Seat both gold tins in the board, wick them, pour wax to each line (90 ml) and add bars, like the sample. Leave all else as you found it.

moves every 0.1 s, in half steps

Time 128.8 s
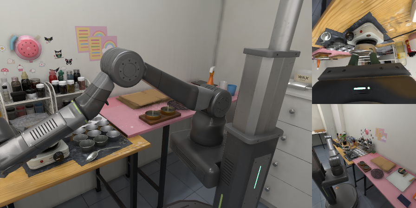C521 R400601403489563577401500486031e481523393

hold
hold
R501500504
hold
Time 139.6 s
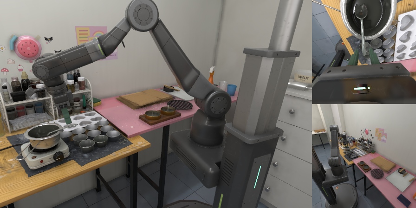C521 R419589433515598509448500586032e491488430

R502464500
R502480500
hold
R502496502
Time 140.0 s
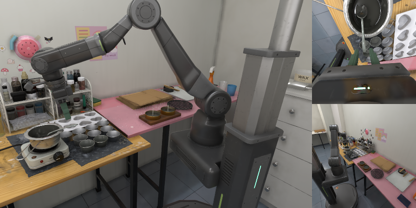C521 R419585433515598509448500586032e493486430

hold
hold
hold
B502497500
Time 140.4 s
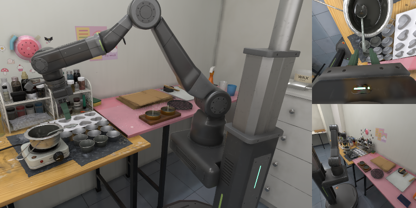C521 R419585433515598509448500586032e493486430

B505489500
B510479501
B515469501
B519460501
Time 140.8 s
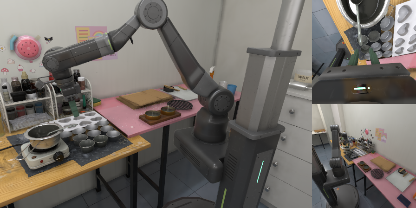C521 R426585441515598509448500586032e499486437

B522453501
B525447501
B527443501
B529440501
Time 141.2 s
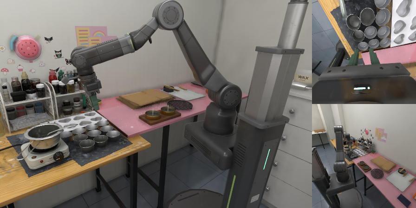C521 R442585461515598509448500585032e514486456

B530439501
B529439502
B528442502
B526446501
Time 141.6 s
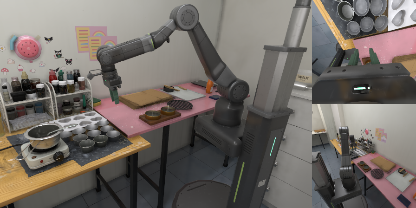C521 R460585482515598509447500585032e532486478

B524451501
B520458501
B516466501
B512475500
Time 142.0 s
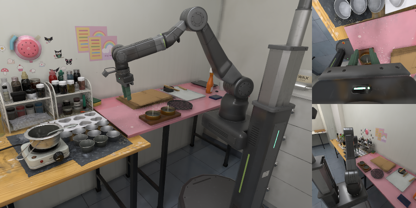C521 R471585497515598509447500585032e544486494

B507484500
hold
hold
hold
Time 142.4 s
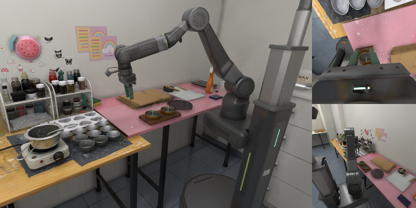C521 R473585499515598509447500585032e547486497

R502498502
hold
hold
hold
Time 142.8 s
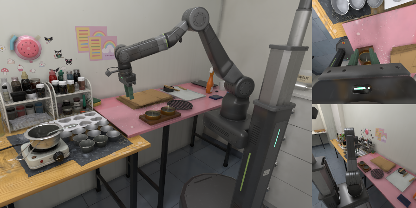C521 R473585499515598509447500585032e547486497

hold
E495500
E474500
E442500
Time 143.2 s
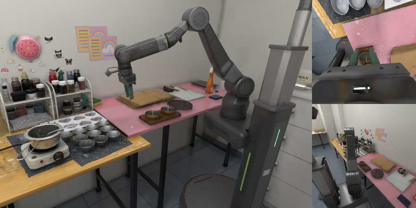C521 R473585499515598509447500585032e547486497

E412500
E396500
E402500
E429500
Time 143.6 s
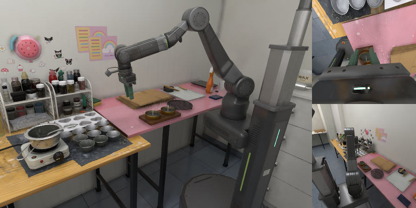C521 R473585499515598509447500585032e547486497

hold
hold
hold
hold
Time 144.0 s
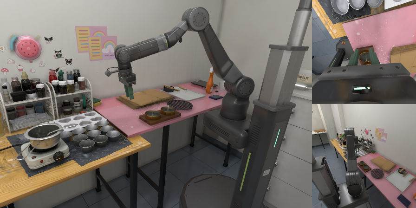C521 R473585499515598509447500585032e547486497

hold
hold
hold
R508482514500504500500
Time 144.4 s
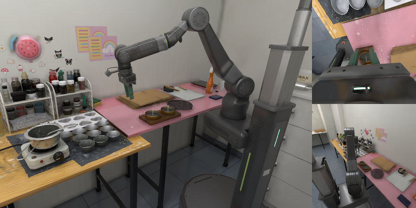C521 R473585499515598509447500585032e547486497

R518468533500508500500
R534478567500516503500
R549502597501522504500
R557514611501526504500
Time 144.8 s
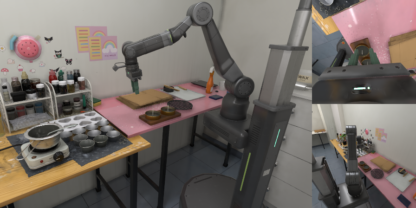C521 R481582515514599508459499591032e553480504

R557516611500526503497
R556516613500526503500
R556516613503528503500
R557516611503528503500
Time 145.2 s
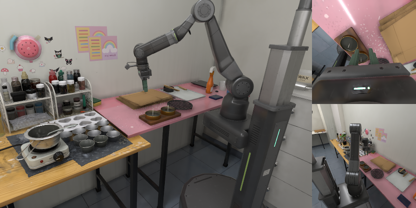C521 R493586539513599505479498598029e558475516

R557514611503526503500
R556514613503526503500
R557516611503526503500
R556514610501526504500
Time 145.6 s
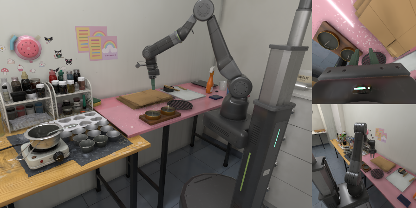C521 R505590563512599503498497600029e562474527

R556514610501526504500
R556514613501528501500
R557516611501528501497
R557516611503526503500
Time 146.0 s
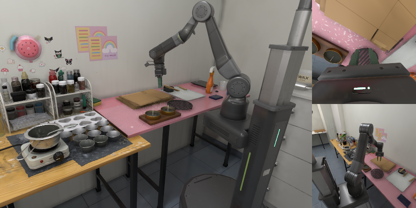C521 R516593587510599501519497598029e565475540

R556514610503526503500
R556514610503526503500
R557514611501526504500
R557516611501526504500
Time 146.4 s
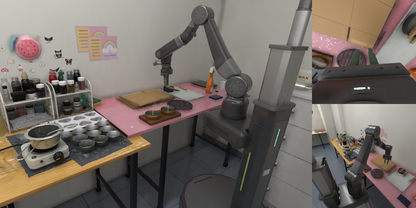C521 R528597612508600500537497593026e567478554

R556514610503526503500
R556514610503528503500
R556514610503528503497
R557516611503526503500
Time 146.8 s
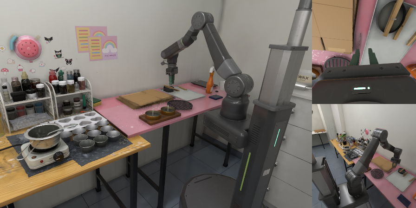C521 R540600636506600500555497583026e571485569

R556516613503526503500
R554514611501526504500
R556514610501526504500
R556516610503526503500
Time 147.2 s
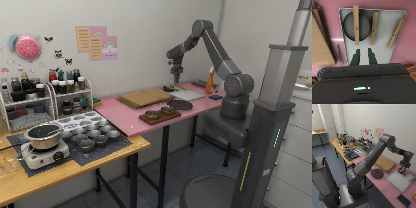C521 R552604660503600499571499571023e576494584

R554516609501526501500
R550514599501524501500
R544510586503522503500
R534508567503518503500
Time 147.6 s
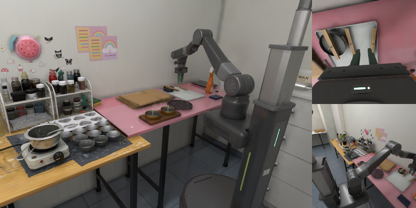C521 R562607680501600500582499557023e580507598

R526506553501512501500
R519504537501508501500
R514502526501506501500
R508500514
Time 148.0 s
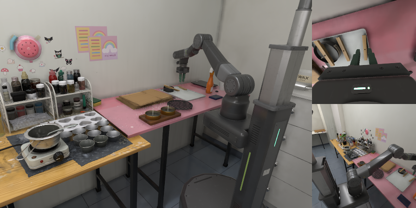C521 R566608688500600500585500552023e583515603

R504500507500502500500
hold
hold
hold
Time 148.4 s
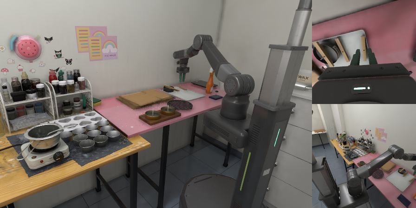C521 R566608689500600500585500552023e583516604

hold
hold
R497498494
hold
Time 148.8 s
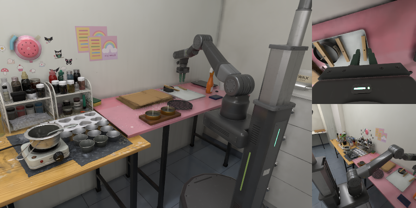C521 R565608688500600500585500552023e583516604

hold
hold
hold
R500508497
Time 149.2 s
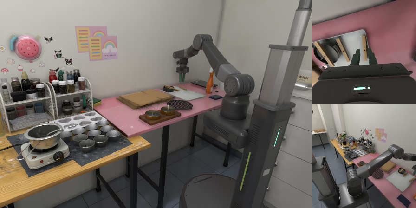C521 R565608688500600500585500552023e583516604

R500516497
R500526497
R500532497503502500500
R499538496
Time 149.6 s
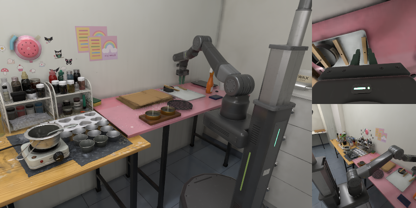C521 R565614688500600501586500551023e582518605

R500536497
R500530497
R501522499
R500514497
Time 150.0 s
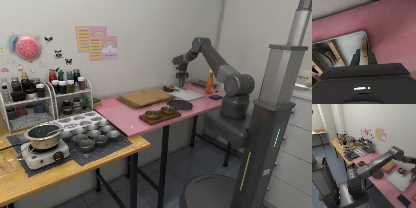C521 R565621688500600501586499551023e582521606

R500508500
R499504499
hold
hold
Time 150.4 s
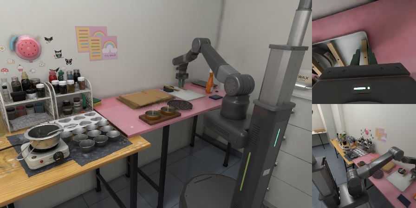C521 R565621688500600501586499551023e581521606

R500500497500500500492
hold
hold
R500500497500500500492
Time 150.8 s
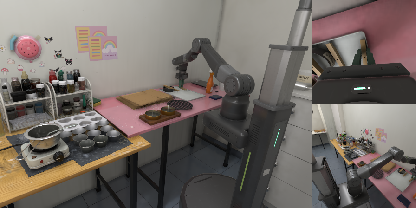C521 R565621688500600501586499551014e581521606

hold
R501500499500500500495
hold
R501500499500500500495
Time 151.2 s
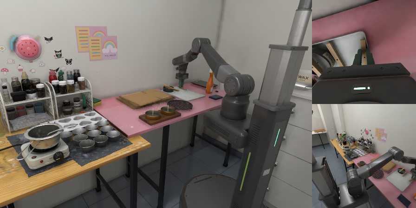C521 R565621688500600501586499551013e581521606

hold
hold
R499476493
R496454484
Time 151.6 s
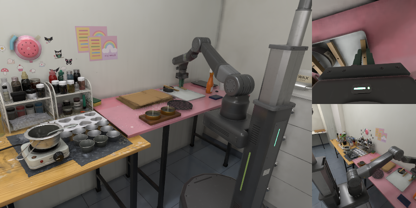C521 R565619687500600501586499551013e582520606

R484442452
R470450417500498500500
R460462395
R457478386499498501500
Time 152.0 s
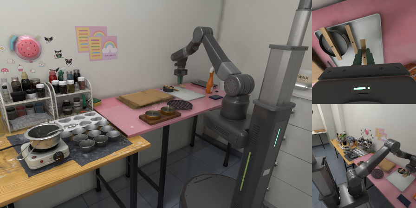C521 R558610670500600501585499552013e580504595

R457486383497496500500
R458488385
R458486385500498500500
R458486382
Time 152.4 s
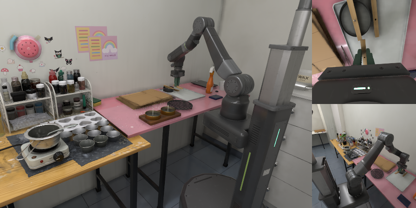C521 R549607645500600501584499554013e576490580

R458486382499498501500
R458486385
R457486386499498501500
R458486385500496500500
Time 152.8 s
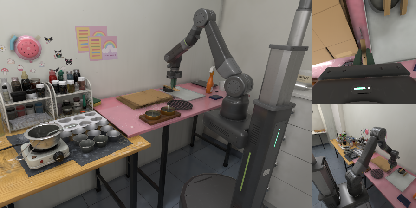C521 R541605623500600501584500555013e573481565

R458486385
R458486385497498500500
R458488385497498500500
R458488385
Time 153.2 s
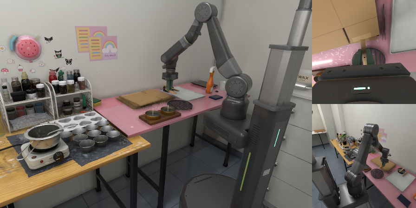C521 R530602595500600501582499557013e571475550

R458486385499498501500
R460486383499496501500
R460486383
R458486385
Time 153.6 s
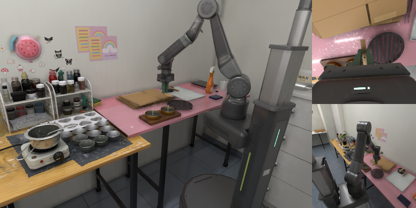C521 R521599570500600501581500558013e570471536

R458486385499498501500
R458488385
R458488385499496501500
R458492387
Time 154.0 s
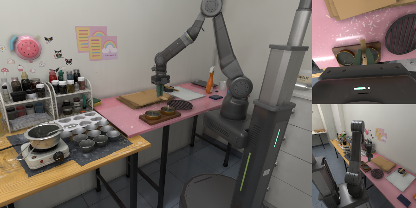C521 R512597546500600501580500560013e569469523

R462498400
R469508416499498499500
R477516436
R484520454
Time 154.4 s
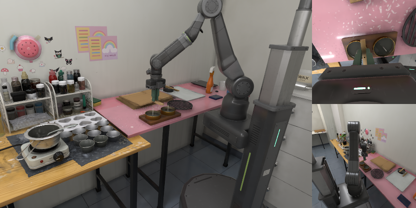C521 R506599529501600500580499561013e566471514

R491518473
R495514483
R497510491
R500506497
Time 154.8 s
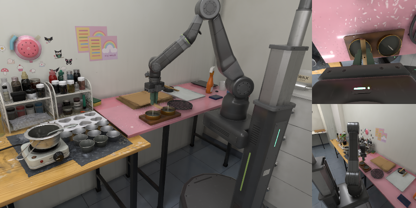C521 R505602525500600500580500561013e563473512

hold
hold
hold
hold
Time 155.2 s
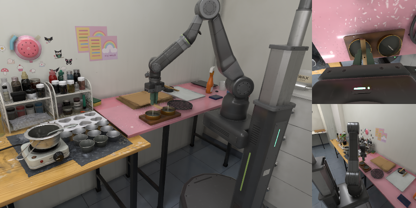C521 R505603525500600500580500561013e562473512

hold
R503500503
hold
hold
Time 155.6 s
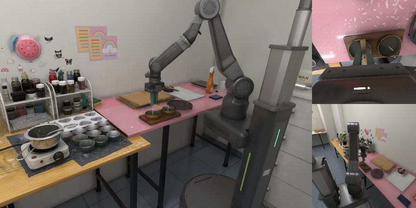C521 R505603526500600500580500561013e562473512

hold
R497500497
R492500491
R488504487
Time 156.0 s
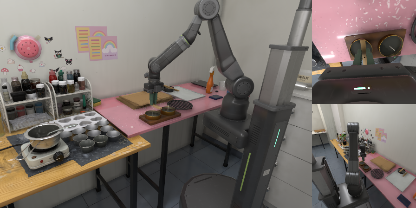C521 R503603525500600500580500560013e562473512

R485506487
R490508493
R497510497
R501512499
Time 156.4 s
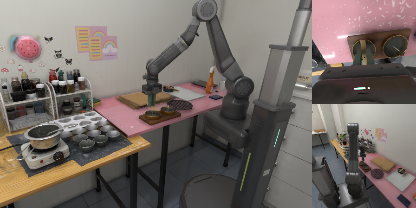C521 R501605523500600500580500561013e559475511

R503514500
R501516501
R501520501
R500522500
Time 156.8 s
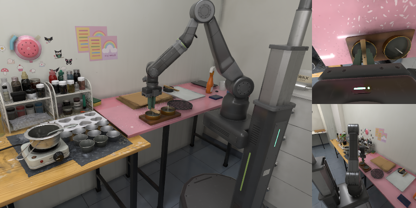C521 R501609523500600500580500560013e557477510

R503524500
R503520500
R501514501
R501508501
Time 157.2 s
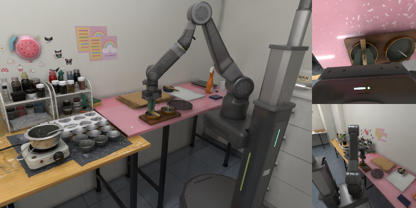C521 R501613523500600500580500561013e554479510

hold
R501500499
hold
hold
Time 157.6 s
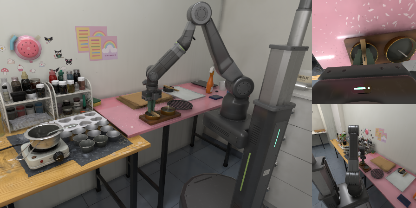C521 R501614523500600500580500560013e553479510

hold
R501500501499500501513
hold
R503500500500500500500
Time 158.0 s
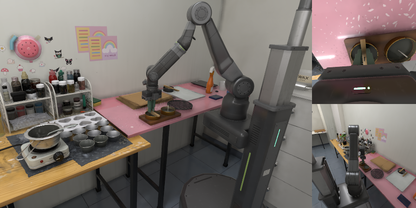C521 R501614523500600500580500560013e553479510

hold
hold
hold
hold
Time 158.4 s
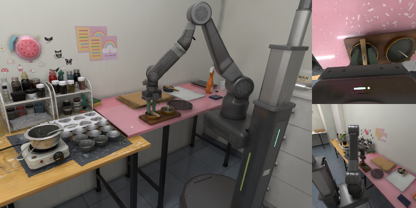C521 R502614523500600500580500561026e553479510

hold
hold
hold
hold
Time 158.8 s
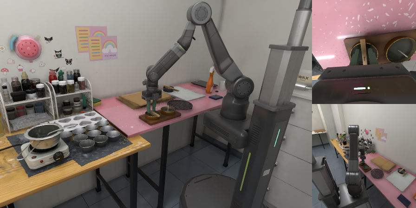C521 R501614523500600500580500560026e553479510

hold
hold
hold
hold
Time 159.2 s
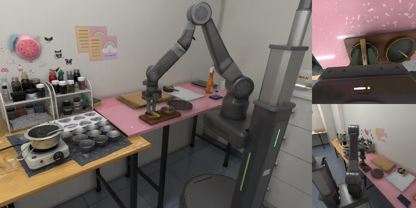C521 R501614523500600500580500560026e553479510

hold
hold
hold
hold
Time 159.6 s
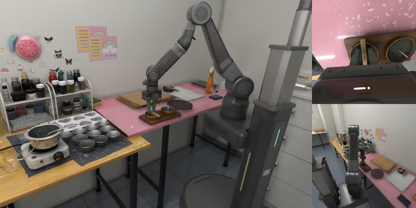C521 R501614523500600500580500560026e553479510

hold
hold
hold
hold
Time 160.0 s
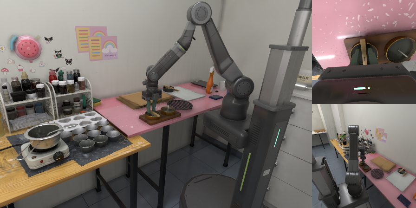C521 R501614523500600500580500560026e553479510

hold
hold
hold
hold
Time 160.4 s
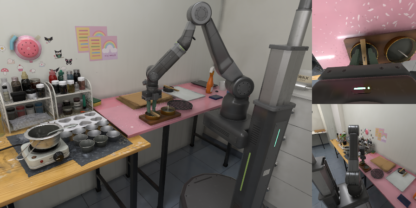C521 R501614523500600500580500560026e553479510

hold
hold
hold
hold
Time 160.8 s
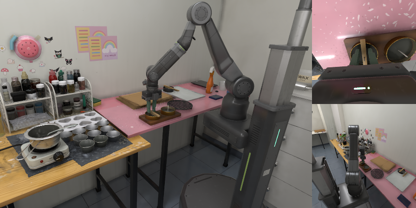C521 R501614523500600500580500560026e553479510

R504480507500504500500
R508464520500512500500
R522470551500532500500
R532488580500550500500
